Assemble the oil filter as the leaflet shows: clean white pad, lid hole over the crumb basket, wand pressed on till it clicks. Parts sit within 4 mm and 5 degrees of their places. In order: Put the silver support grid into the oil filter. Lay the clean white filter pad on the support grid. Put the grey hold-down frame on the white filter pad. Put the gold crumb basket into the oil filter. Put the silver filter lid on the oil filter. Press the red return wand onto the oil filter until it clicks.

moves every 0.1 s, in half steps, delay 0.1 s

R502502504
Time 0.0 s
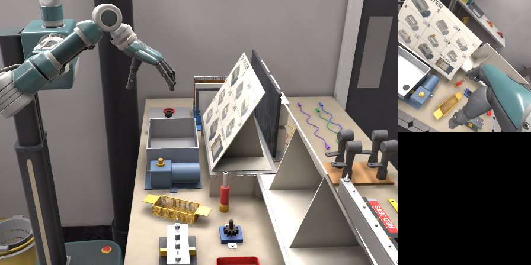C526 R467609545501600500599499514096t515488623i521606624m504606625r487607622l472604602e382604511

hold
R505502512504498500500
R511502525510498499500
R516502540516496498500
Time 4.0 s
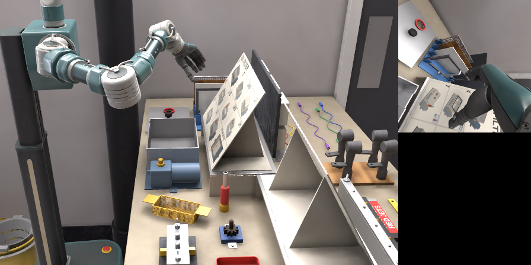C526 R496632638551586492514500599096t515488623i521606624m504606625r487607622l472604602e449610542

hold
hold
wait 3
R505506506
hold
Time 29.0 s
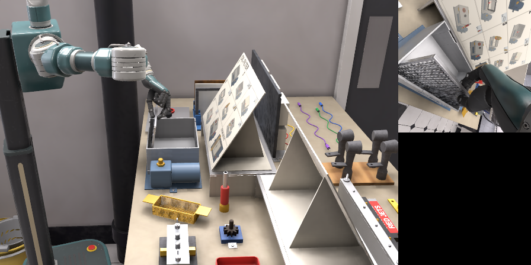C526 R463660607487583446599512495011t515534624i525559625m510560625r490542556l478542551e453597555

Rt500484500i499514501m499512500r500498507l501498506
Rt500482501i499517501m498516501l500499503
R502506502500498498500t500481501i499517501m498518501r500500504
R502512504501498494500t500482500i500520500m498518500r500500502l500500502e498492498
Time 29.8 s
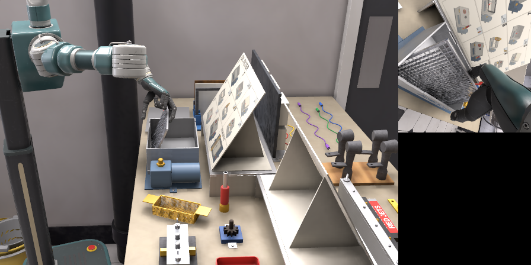C526 R464663607492584446600508497096t515492624i524603625m506604626r490541565l478540558e453595556

R516514502503496492500m500503500l501500501
R518518502503496490500i500503499
R524524505503494488500i500501500m501497500l501499501
R526530505504494486500i500499500
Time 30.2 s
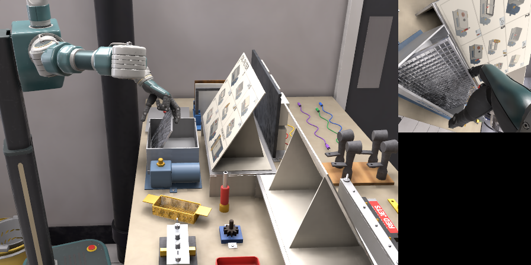C526 R467665607498585448600502500096t515488623i523608623m506608626r490541566l479540559e453597554

R526532503502494486500
R526532503501494488500
R524532505503494490500i501496502
R524532505503496492500
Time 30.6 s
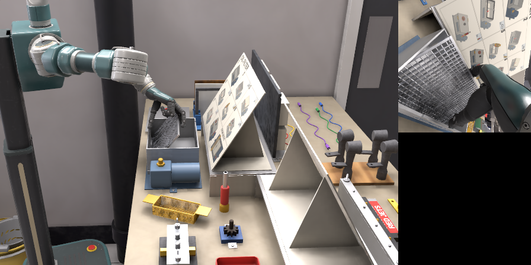C526 R473671607509586450600492504096t515488623i523607623m507606625r490541566l479539560e453600554

R522530504i501494502
R518530504i501494502
R514530504i501494502
R510528503i501494501
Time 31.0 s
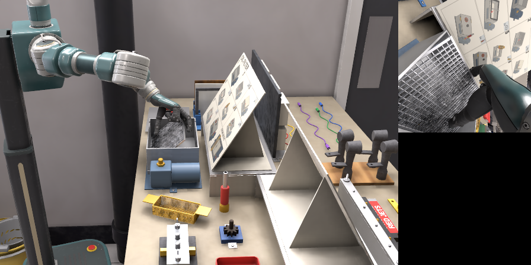C526 R478677608512586451599489505096t515488623i523607624m507606625r490541566l479539560e454603556

R508524503i501493502
R506520503i501491502
R504506502i501492502
R500488502i501490503
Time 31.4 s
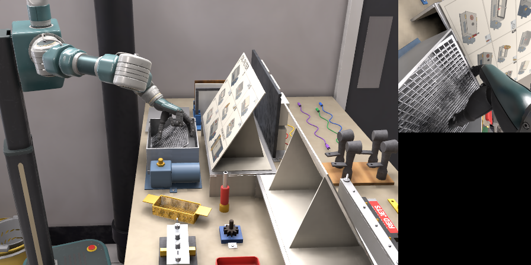C526 R480680608512586451599489505096t515488623i523605624m507606625r490541566l479539560e455604556

R498470504i500490503
R498458504500498500500i500491503
R500466504i499493502
R502488502
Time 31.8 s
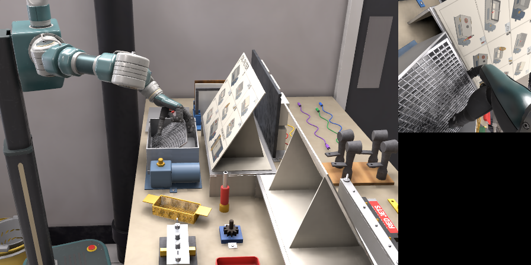C526 R480673608512586451599490506096t515488623i524595627m507606625r490541566l479539560e453601554

Ri499498500
hold
Ri500501499
R500496504498498500500t500509501i500503500m500496500
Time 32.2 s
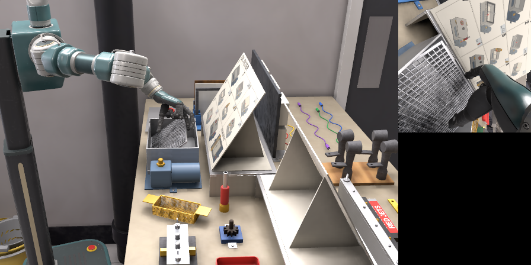C526 R480673608512586451599490506096t515488623i523594627m507606625r490541566l479539560e453601554

R495470511498488500500t500514501i500506499m500490500
R490442519500478502500t500516501i500505499m500487500e477468471
R487424527500472502500t500514500i500506498m500487500e473460467
R490422533498466502500t500514500m500487500e475462475
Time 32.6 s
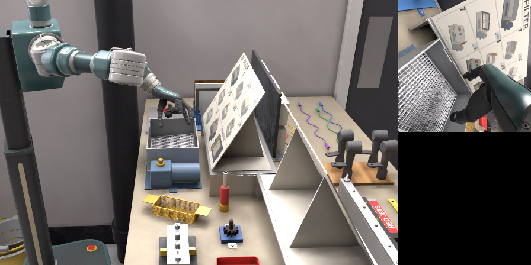C526 R478664610517586452598490517079t515502624i523597627m507595625r490541566l479539560e450596550

R503438543496464502500t500514500m500488500
R517458550498462502500t500513500m500488500
R526474557498462502500t500511500m500488500
R530484558498464502500t500509500m500488500
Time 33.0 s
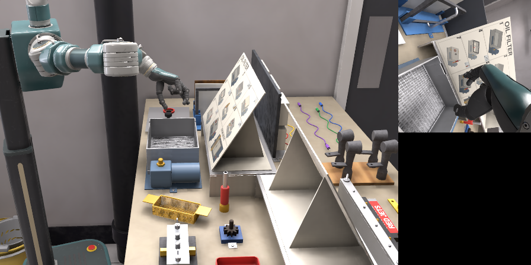C526 R480651619528586457590492543057t515518624i523600626m506580625r490541566l479539560e449591550

R532488560498464502500t500508500m500488500
R532488560500462502500t500507500m500488500
R532488560500462502500t500497500i501502499m499500500e498488504
R532488558498462502500t500506498i500496501m500498499r500500498l500500498e498484502
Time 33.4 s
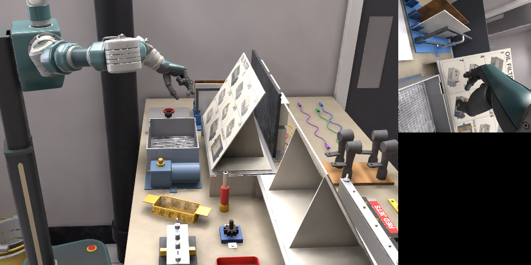C526 R487648633539585465573494568040t515527624i523600626m506565625r490541566l479539560e450589553

R532488558498462502500t500499500i500501499m500497500r500499500l500500499
R532488558500464500500t500501500i500498498m500496500
R532488558500464500500t500499501i501496498m500497501r500500501l500500501
R534488558498462502500t500501500
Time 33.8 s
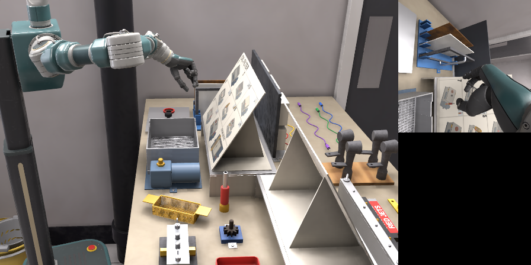C526 R493645644546585475554496584037t515528624i523596627m506563625r490540566l479539559e452587556

R534486560498462502500t500502500i500492499m500499500
R534486558500464502500t500502500i500489500
R534488558498464502500i500487500e506482521
R534490558498462502500t500502500i500487500e507482525
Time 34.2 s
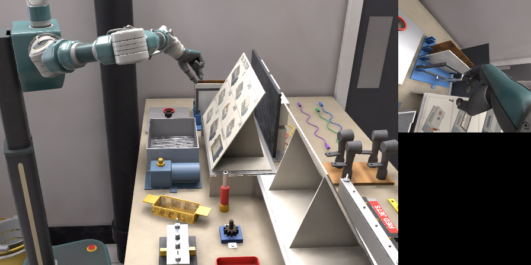C526 R500642657549586486530498595029t515529624i524585625m506562625r490540566l479539560e455584563

R536490560498462502500i500488500
R541494563498464500500i500488500
R553506570500468500500i500488500
R564524575500476500500t500506499i500498500m500496499r500500499l500500499
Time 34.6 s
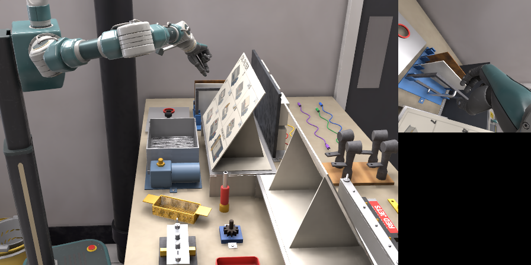C526 R508640670550586499503500600020t515531624i524569625m506562625r490540566l479539560e459585574

R570540574498486500500t502518494i499495498m500491496r500500497l501500498
R569546568t500499500i500499500m500501500r499500500l501500500e522534575
R558542555t500505498i499492499m500498499r500500499l500500499e513526562
R542532539t499490503i500501501m500506502r500500501l500500501e507518543
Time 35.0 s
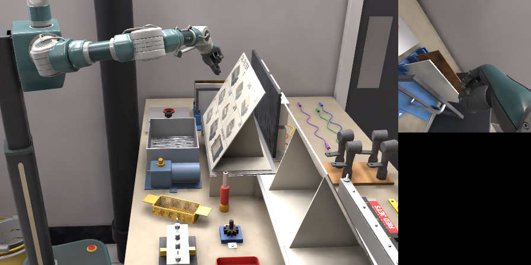C526 R521647685549587503494500600007t516539622i523564625m506558624r490540565l479539559e465594591

R524518521t500496501i500501500m500502501
Rt499493503i501501501m500504502r500500501
R504504502t500497501
hold
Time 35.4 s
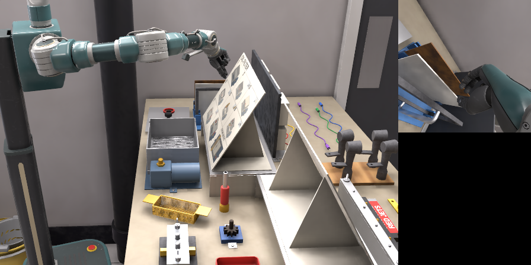C526 R525650689550587503494500600016t515532625i524563626m506562625r490540566l479539559e465596595

R504510504
R503528508
R503546512500498500500
R503550510
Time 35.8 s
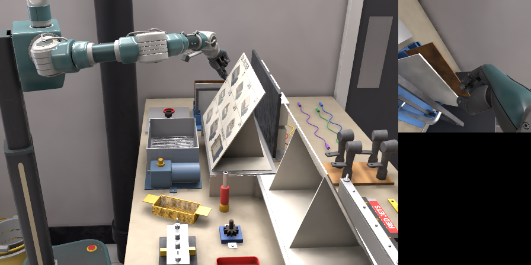C526 R525654689550587503494500600016t515532624i524562626m506562626r490540566l479539559e466598596

R501544506
R502538504
R504536502
R506522503
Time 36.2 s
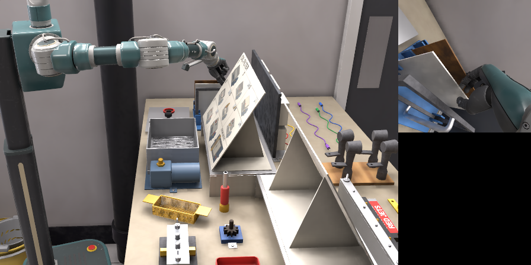C526 R525662690550587503493500600016t515532624i524562626m506562626r490540566l479539559e466603596

hold
hold
Ri500499500m500499500
Rt500505500i500494500m500494500
hold
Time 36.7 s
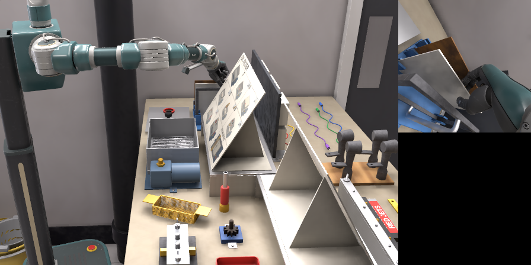C526 R525664690550587503493500600011t515534624i524559626m506559626r490540566l479539559e466603596

Ri500494499m500494499
Rt500504500i500494499m500494499
Rt500504500i500494500m500494500
Rt500504500
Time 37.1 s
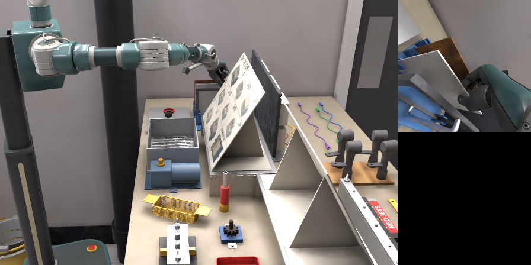C526 R525664690550587503493500600001t515537625i525553626m506553626r490540566l479539559e466603596

Rt500504498i499499499m500499499
Rt501512495i498496497m499496496r500500498l500501498
Rt502520492i497493496m499493495r500500497l501500497
Rt502520492i498491496m499491495
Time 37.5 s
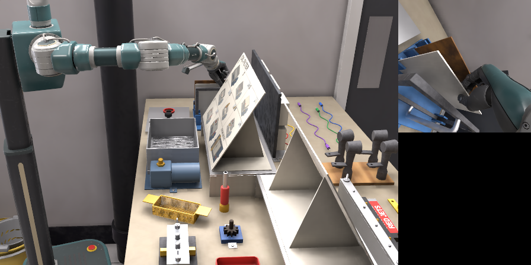C526 R525664690550587503493500600000t515539624i523553625m506553624r490540564l479539558e466603596

R502484504r500500497l501501497e497472490
R502456504i498491496r500500497l501500498
R496430504l500500498
R482420502r500500497l500500498
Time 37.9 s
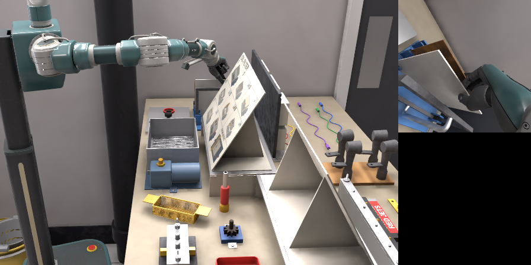C526 R524653690550586503493500600000t515540624i523553625m506553624r490540561l479539555e465598595

R468412503e487434468
R456406501r500501497l500501498e484428466
R446406498e480428464
R438410497e476430461
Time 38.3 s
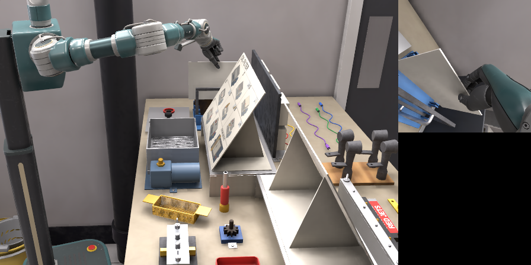C526 R515635689550586503493500600000t515540624i523553625m506553624r490541558l479540552e463585590

R428422492500502502500r500501498l500501499e472434459
R419432489500504502500e469436456
R409446482500504502500e467442452
R404460477500504502500r499501499l500501499e465448450
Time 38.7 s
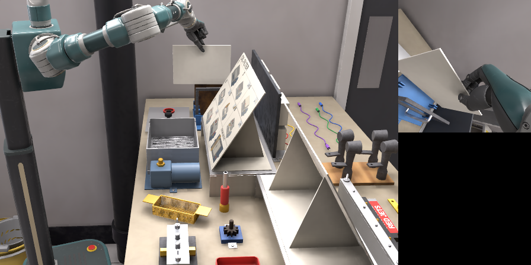C526 R497619686550586502495500600000t515540624i523553625m506553624r490542556l478541551e457573582

R405474466498510502500e461452448
R409484452496518504500e459456447
R430498438495528506500e461466448
R459512429495534506500e465476448
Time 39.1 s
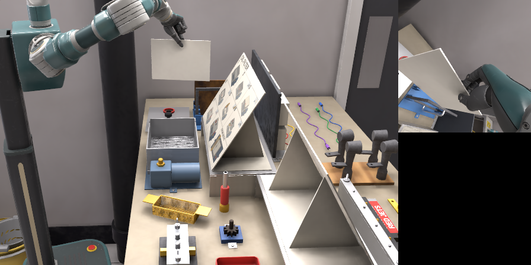C526 R478615675549587494508502600000t515540624i523553625m506553624r490542556l478542551e450564572

R484524426495538506500e471486453
R496528427493538505500e474492459
R502528430493538505500e476496461
R504526430494538503500
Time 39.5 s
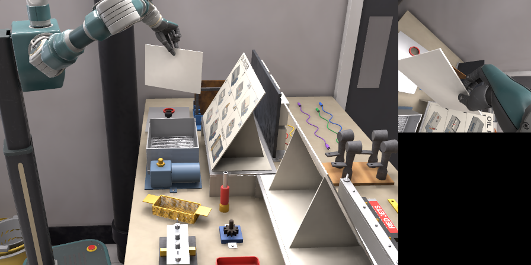C526 R476620657543588479536506593000t515540624i523553625m506553624r490542556l478542551e445563564

R504528428494540503500
R504528426493540505500
R504528428493538505500
R504528428494538503500e480504464
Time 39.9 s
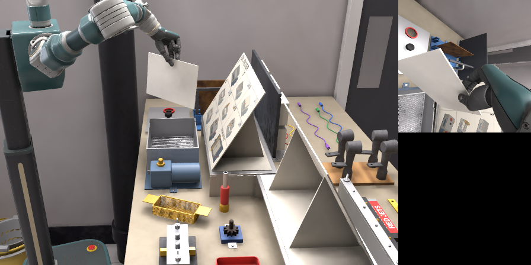C526 R476625640532588464561510579000t515540624i523553625m506553624r490542556l478542551e443565557

R504528428494538503500e479506468
R504528428494538503500e480512464
R504530426493538505500e484526458
R506528426493538505500t501518493r500501500e489538457
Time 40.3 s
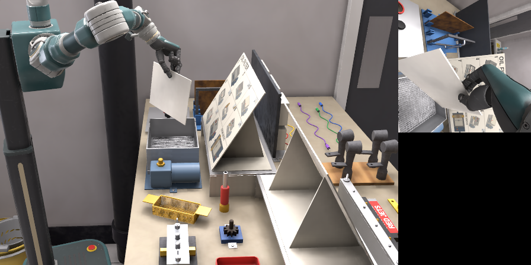C526 R476631623518587454580514558000t515540624i523553625m506553624r490542556l478542551e440569551

R505526434494534503500
R504520448496528502500
R503512470496518502500e491522475
R503506490
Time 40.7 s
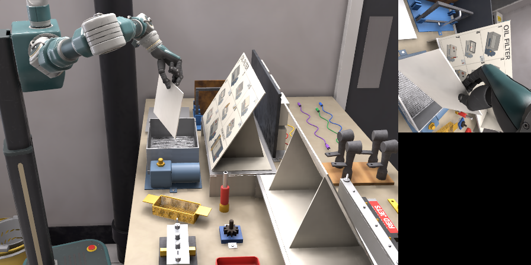C526 R476634611506586449590517540000t515540624i523553625m506553624r490543556l478542551e439575546

hold
hold
R502506504
R506522499498498500500
